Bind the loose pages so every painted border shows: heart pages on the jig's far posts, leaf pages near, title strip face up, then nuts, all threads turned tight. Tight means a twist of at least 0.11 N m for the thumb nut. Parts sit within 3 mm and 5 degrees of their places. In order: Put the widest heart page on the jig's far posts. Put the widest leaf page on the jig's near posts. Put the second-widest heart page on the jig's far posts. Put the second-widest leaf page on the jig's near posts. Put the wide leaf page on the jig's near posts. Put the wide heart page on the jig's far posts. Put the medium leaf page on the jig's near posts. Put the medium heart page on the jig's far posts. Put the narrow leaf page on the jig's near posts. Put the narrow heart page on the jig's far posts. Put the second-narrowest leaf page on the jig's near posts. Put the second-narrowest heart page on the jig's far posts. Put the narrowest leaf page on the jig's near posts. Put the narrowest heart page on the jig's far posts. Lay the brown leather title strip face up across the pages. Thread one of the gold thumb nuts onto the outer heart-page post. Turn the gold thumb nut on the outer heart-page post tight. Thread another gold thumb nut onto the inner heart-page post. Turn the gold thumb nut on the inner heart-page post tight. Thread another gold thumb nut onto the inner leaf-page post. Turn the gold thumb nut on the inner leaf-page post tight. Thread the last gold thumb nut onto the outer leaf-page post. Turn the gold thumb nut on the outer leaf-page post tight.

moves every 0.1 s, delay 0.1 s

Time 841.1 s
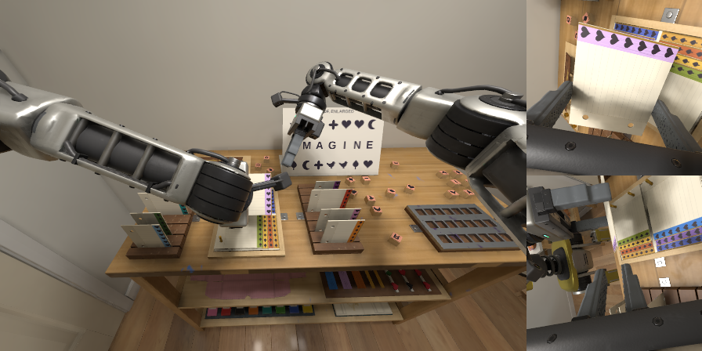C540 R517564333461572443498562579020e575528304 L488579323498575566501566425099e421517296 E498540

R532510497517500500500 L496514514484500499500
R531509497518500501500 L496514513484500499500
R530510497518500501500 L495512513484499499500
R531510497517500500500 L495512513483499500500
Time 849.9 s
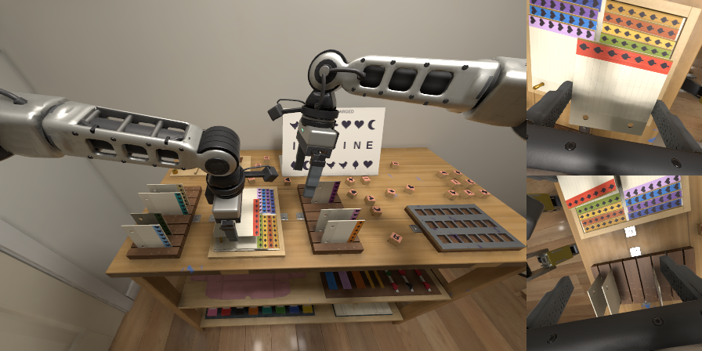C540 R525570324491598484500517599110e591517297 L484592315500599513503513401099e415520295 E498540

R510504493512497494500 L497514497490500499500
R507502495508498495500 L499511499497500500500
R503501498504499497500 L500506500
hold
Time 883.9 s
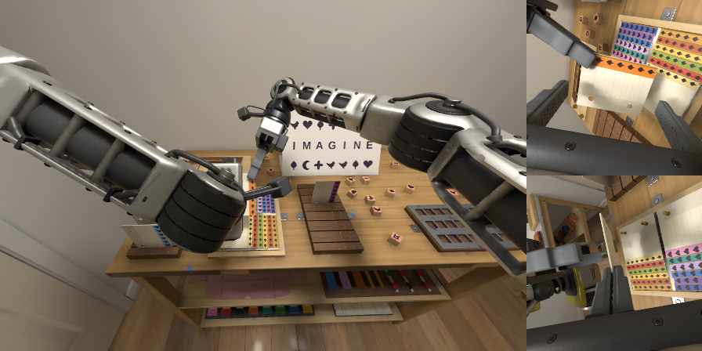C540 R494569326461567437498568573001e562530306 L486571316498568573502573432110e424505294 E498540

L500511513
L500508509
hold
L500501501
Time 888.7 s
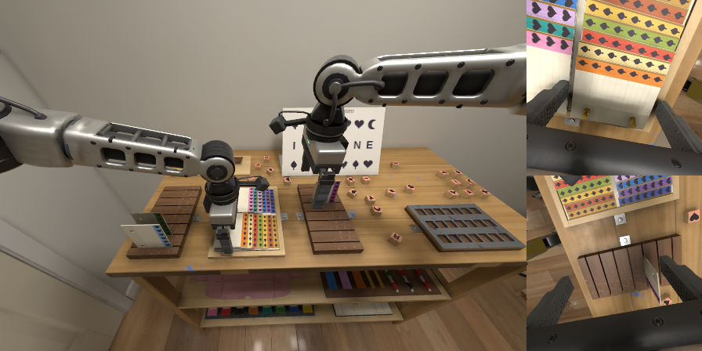C540 R529571322499600500497500600110e595510293 L481602314501600500503500400110e415524295 E498540

L496464500
L492456500500500500460e490476490
L486454499500500499460e483476485
L479458496500500497460e475484480
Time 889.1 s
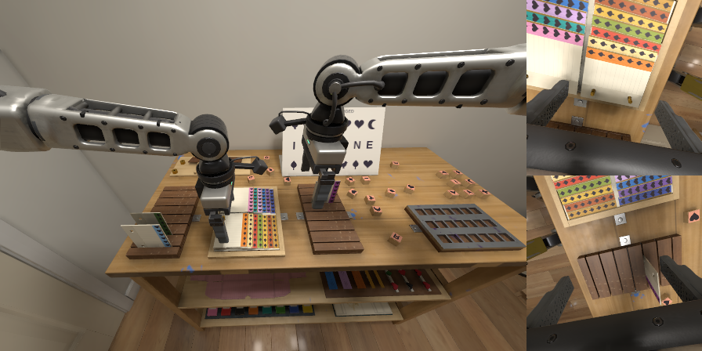C541 R529571322499600500497500600110e595510292 L479588314501600500503500400102e412517292 E498540

L468473493500500493460e461496471
L459487490500500490460
L455495489500500488487
L454498488500500487500
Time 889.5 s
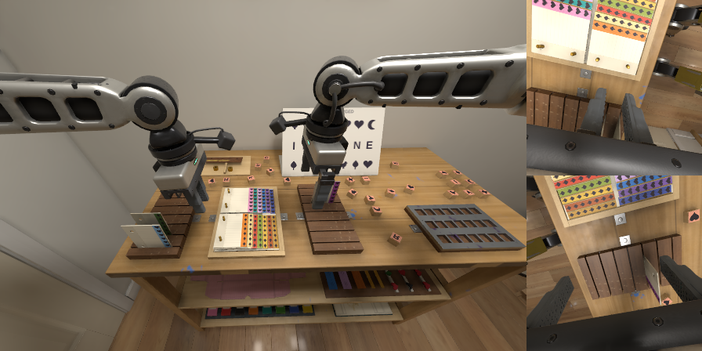C540 R529571322499600500497500600110e595510293 L466575311511599501503501400022e395514279 E498540

L454499488500500487500
L454499488500500487500
L454501489500500488500
L455503490500500489500
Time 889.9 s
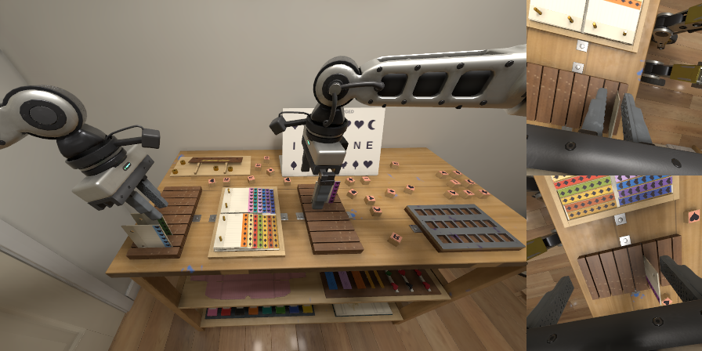C540 R529571322499600500497500600110e595510293 L445574305531595501503501400020e377524254 E498540

L464506494499500493500
L475509497
L488507499
L496503500
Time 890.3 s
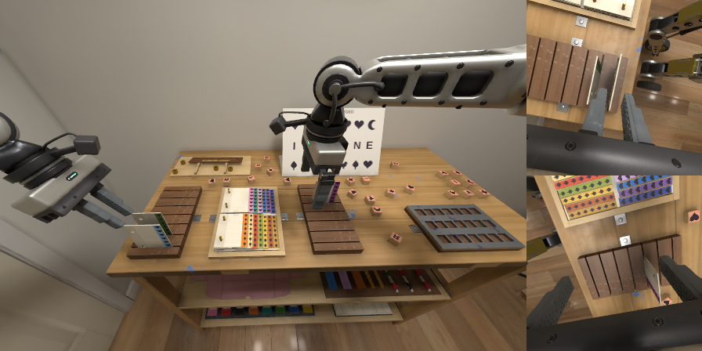C540 R529571322499600500497500600110e595510293 L430577302541591501503500400020e372530239 E498540

hold
hold
L500505501
L500510501
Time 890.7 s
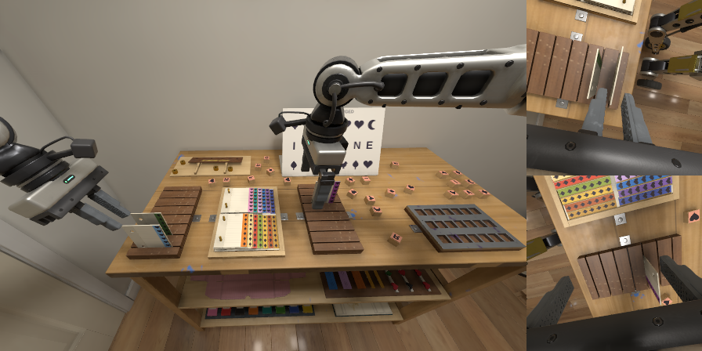C540 R529571322499600500497500600110e595510293 L429577302541591501503500400020e372530238 E498540

L500514500
L500515499
L501511497
L500507496
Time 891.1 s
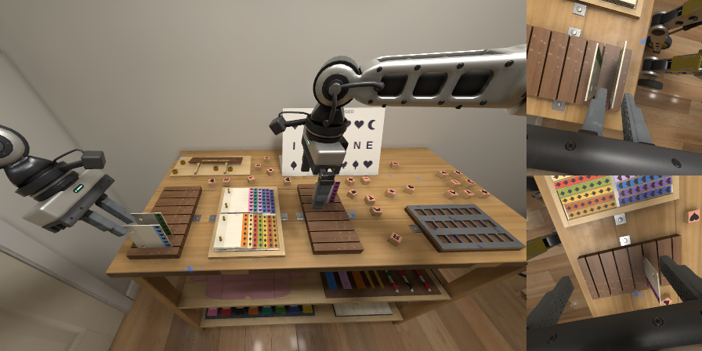C540 R529571322499600500497500600110e595510293 L429583302541591501503499400020e372531238 E498540

hold
hold
hold
L500500500500500500480
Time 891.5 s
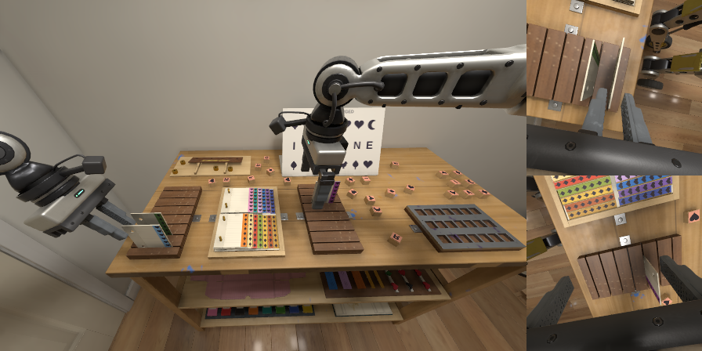C540 R529571322499600500497500600110e595510293 L429585301541591501503500400020e372531237 E498540

hold
hold
hold
L501494500
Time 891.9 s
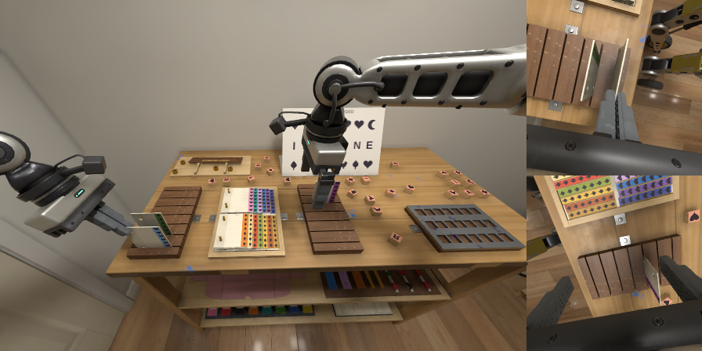C540 R529571322499600500497500600110e595510293 L429585301541591501503500400001e372531237 E498540

L501482500
R497500499502500500500 L504468500
R490500498507500500500 L511456500
R483501497512500500500 L516450501e503487513
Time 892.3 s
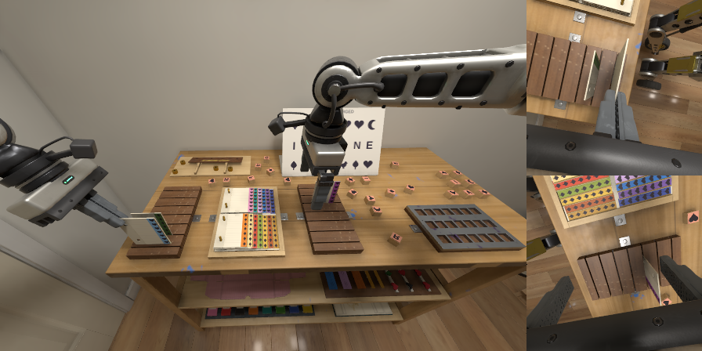C540 R527571321500600503497497600110e595510293 L430574301541591501503500400001e372530238 E498540

R478501495515500500500 L518449502e505481518
R476500495517500500500 L522461511495500500500e509479531
R475499495517500500500 L528483526489500500500
R475500495517500500500 L533499537485500499500
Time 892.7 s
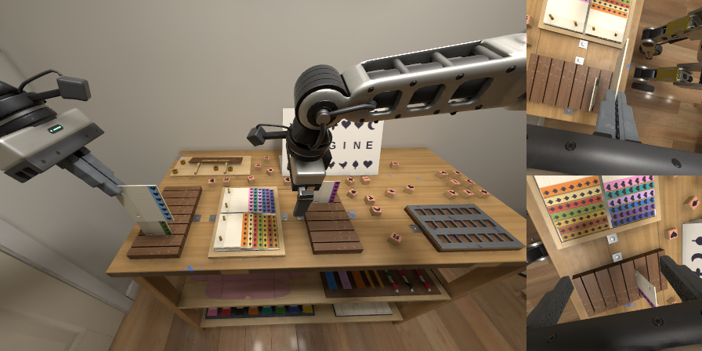C540 R519571320500597523497477597110e589506294 L437556303540591499503497400001e375523247 E498540

R475500495517500501500e472486505 L535504540484500499500
R475499494517500501500 L535506537484500499500
R475498494518500501500 L537508535484500499500
R475499494518500500500 L539512530483500500500e550503550
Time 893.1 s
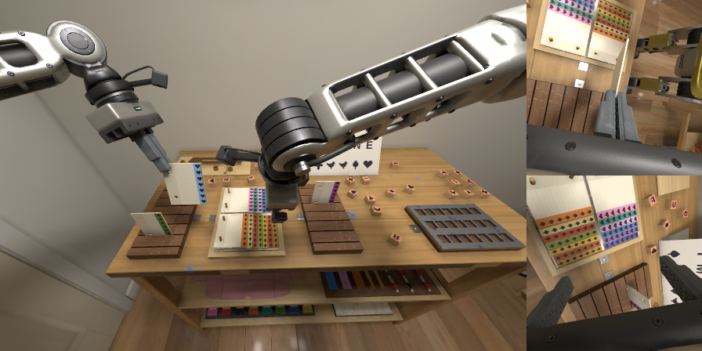C540 R507571317499586551498449586110e577501297 L454557321541587474502470405001e389517273 E498540

R474498494517500500500 L543517522482500500500e552507543
R477498494515500501500 L545520512482499499500e550514536
R483498496512499501500 L546521502481499499500e547519528
R490499498507499500500 L541518495483500499500
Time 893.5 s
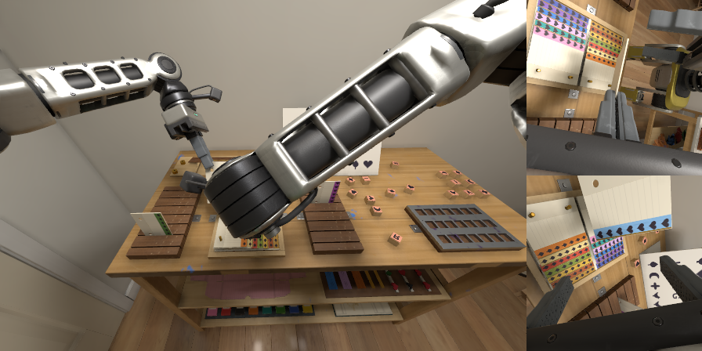C540 R496570314498571570498430571110e559498298 L473564329542576451502445417001e411520293 E498540

R496500499503500500500 L532514491488500500500
L519508492493499500500
L508503496
hold
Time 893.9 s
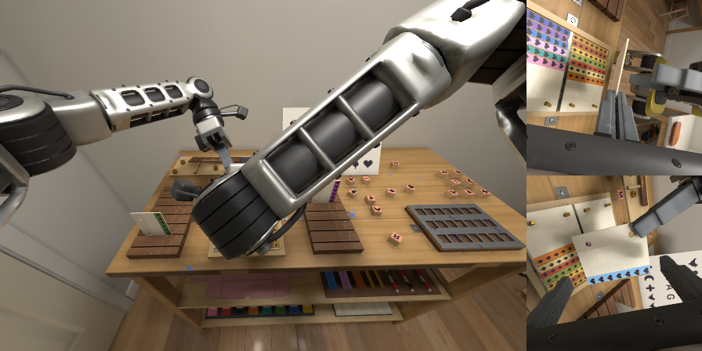C540 R494570314498568573498426568110e554498298 L485569326542567439502432427001e424527299 E498540

hold
hold
R500507507
R500513515
R500515517499500501500
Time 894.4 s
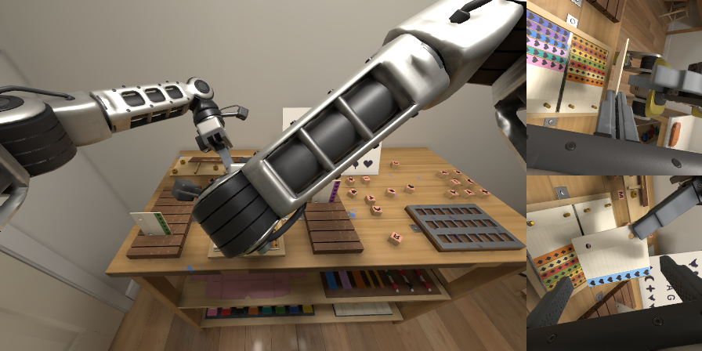C540 R494571315498568573498427568110e554499298 L485569326542567439502432427001e424527299 E498540

R500513514
R500507508
R500502502
hold
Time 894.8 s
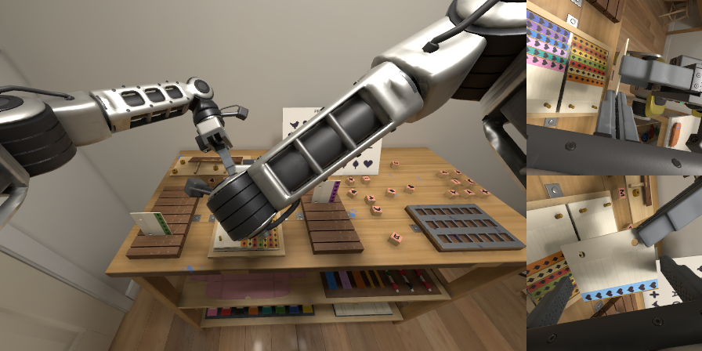C540 R494576321498569573499427569110e555502300 L485569326543567439502432427001e424527299 E498540

R500500500500500500484
R500500500
hold
hold
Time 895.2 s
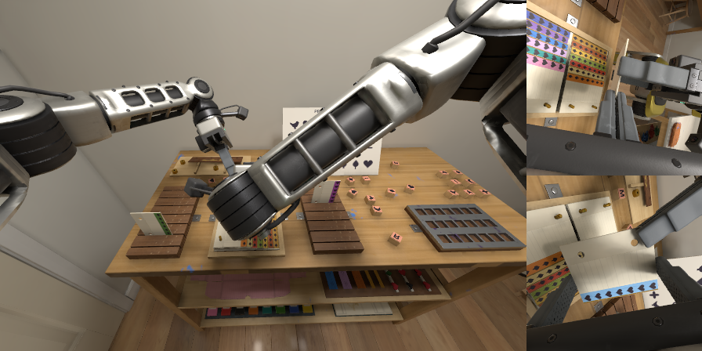C540 R494576321497569573499427569099e555502300 L485569326542567439502432427001e424527299 E498540

L500500500500500500519
hold
hold
hold
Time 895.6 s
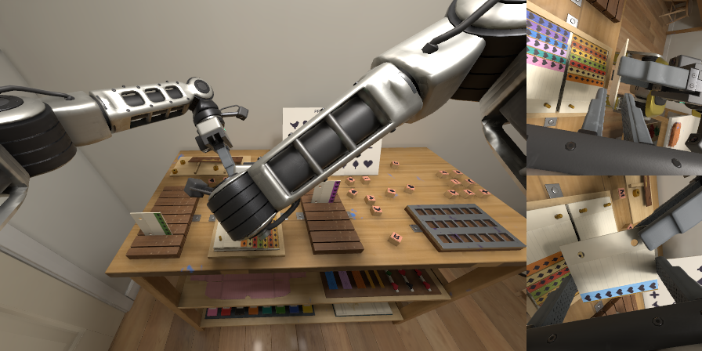C540 R494576321497569573499427569099e555502300 L485569326542567439502432427020e424527299 E498540

L498499501
L489494506
R499500501499500500500 L478488510
R497504504496500500500 L467487510503500500500e488489495
R496508508491500500500 L461490506507500500500
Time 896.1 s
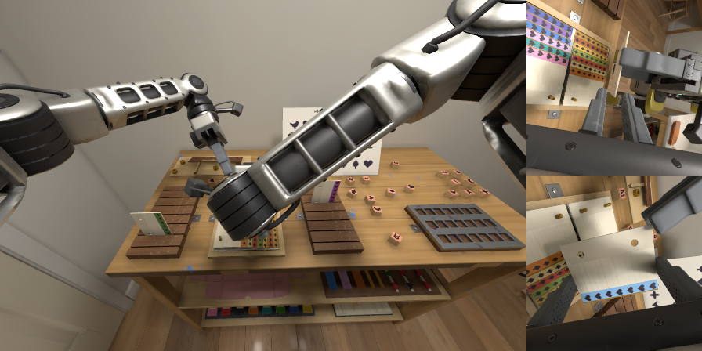C540 R494576321497569572499428569099e555502300 L480566329543567439502432427020e423526298 E498540

R494511511487500499500 L462498496512501500500
R492512513485500499500 L465506486516500501500
R491513513484500500500 L467509482518500501500
R492513513484500500500 L468510482518500501500
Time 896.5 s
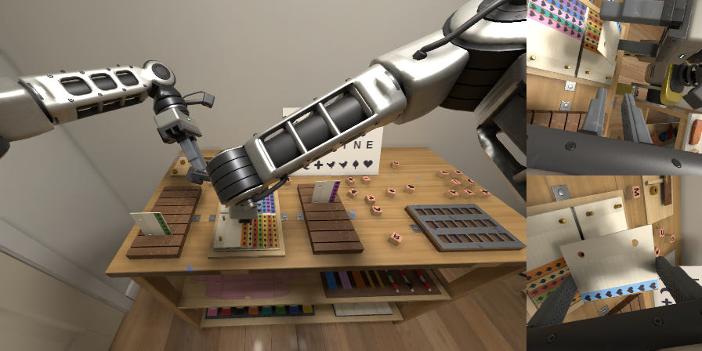C541 R492581325499581559498441581099e557506302 L464565327542577452503446416020e407522290 E498540

R492513514484500500500 L469510482518500500500e458499461
R492513514484500500500 L469509482518500500500e462500458
R492512513484500500500 L468509482517500501500e466504456
R492512513484499500500 L468509482517501501500e469508453
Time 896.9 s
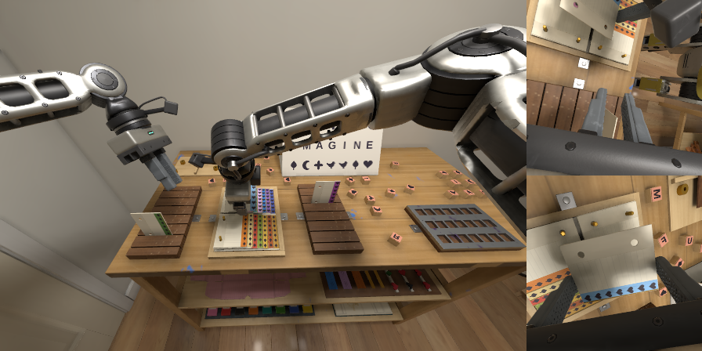C540 R488587332499593537498463593099e557513304 L450569319542587475503471404020e387521273 E498540

R491512513484499499500 L467510483517501500500
R492512513484500499500 L466511484516500500500
R492513512485500500500 L469512489509500501500
R494515510487500500500 L476511495503500501500
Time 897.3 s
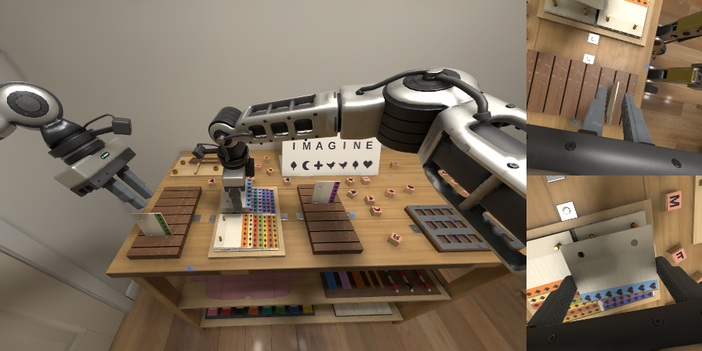C540 R485592337500599515497485599099e550523306 L437574313541591496503494400020e375527251 E498540

R497514507493500500500 L487507500
R499510503
hold
R500501500
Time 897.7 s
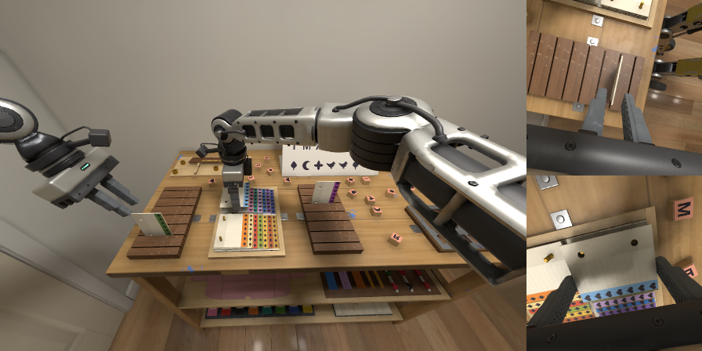C540 R483598340500600500497500600099e544529305 L429577311540591501503500400020e374528245 E498540

hold
hold
R500501500 L500506500
R499504500 L500511499
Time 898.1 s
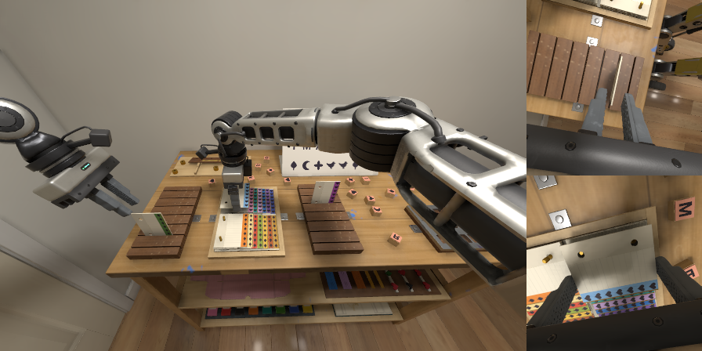C540 R483598340500600500497500600099e544529305 L429577311540591501503500400020e374528246 E498540

R499508500499500500500 L500514499
R499510500499500500511 L500515499
R500508500 L500512498
L500507497
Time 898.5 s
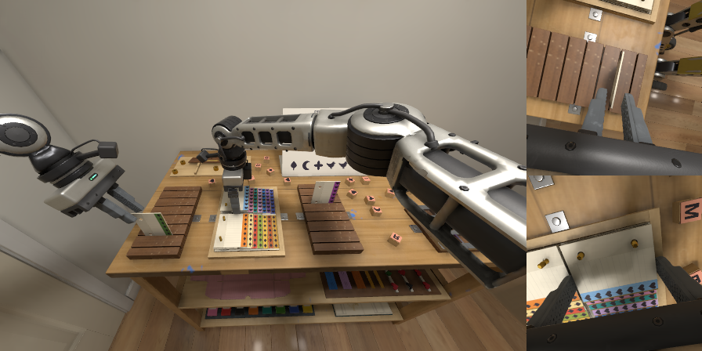C540 R482602340500600499497501600110e543531305 L429584310540591501503500400020e374530245 E498540

hold
L500501499
L500500499500500500480
hold
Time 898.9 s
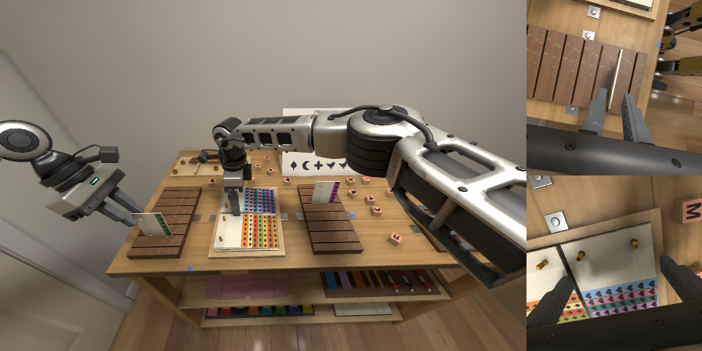C540 R482602340500600499497501600110e543532305 L429585309540591501503500400020e374530245 E498540

hold
hold
R500498500 L500498500
R500489500 L500488500
R501479498501500500500 L502476500
